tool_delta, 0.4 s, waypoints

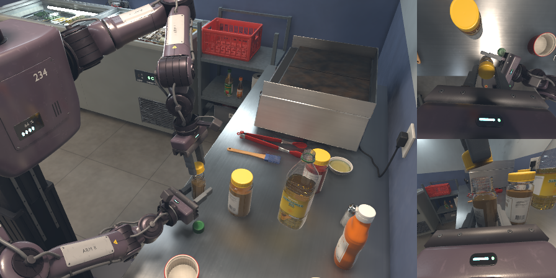R -14 708 659, 68 0 73, 73 0 -68, 41. L -30 608 649, 18 98 -10, -48 0 -88, 38. Camera 1693, 0 62 79, 100 -1 0

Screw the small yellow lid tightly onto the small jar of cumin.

R501500500500500500490 L499500504500500500494
